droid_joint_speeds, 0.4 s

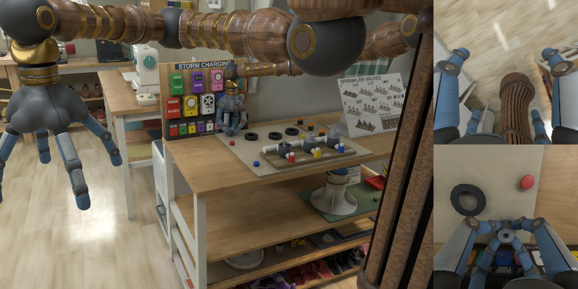R joints 29 69 -86 51 70 -80 -3, 858 -287 42, 0 0 -100, 90 43 -1, 39, tips 0 -29 179, 29 0 179, 0 29 179, -30 0 179. L joints -5 88 84 123 -92 -96 61, 376 625 326, -1 0 -100, 100 -1 -1, 195, tips 0 110 179, 110 0 179, 0 -110 179, -110 0 179. Torso joints 377. Camera -231 768 639, 68 -60 -41, -66 -75 0

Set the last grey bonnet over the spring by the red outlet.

[0.00, 0.00, 0.00, 0.00, 0.00, 0.00, 0.00, 0.92, 0.000, 0.027, -0.010, -0.035, 0.000, -0.014, 0.000, -0.034, -0.014, 0.029, 0.000, -0.012, 0.00, 0.00, 0.00, 0.00, 0.00, 0.00, 0.00, 0.00, 0.000, 0.000, 0.000, 0.000, 0.000, 0.000, 0.000, 0.000, 0.000, 0.000, 0.000, 0.000, 0.000]
